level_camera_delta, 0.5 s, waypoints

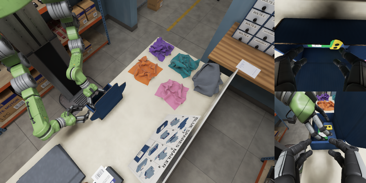R -357 906 326, 51 58 63, 77 0 -64, 46, tips 18 -31 147, 18 31 147, -18 31 147, -18 -31 146. L -264 940 401, 50 77 -40, 63 0 77, 97, tips 19 58 147, 18 -54 147, -18 -47 147, -18 47 147. Base. Camera 1806, -2 89 45, 100 2 0

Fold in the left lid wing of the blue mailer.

R499501500500500500499t500499501i500500500m500499499r500500500 L558455592503478548494t500495500i500501500m500494500r500506500 B500500500
